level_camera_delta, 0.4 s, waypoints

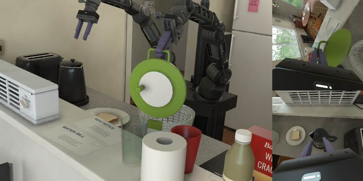R -282 333 1837, -26 84 -48, -89 -2 45, 44. L 95 267 1249, -39 55 -74, 26 84 48, 8. Camera 1591, 1 32 95, 100 -4 0

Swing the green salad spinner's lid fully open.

R500500500500499500500 L495500490499500500499
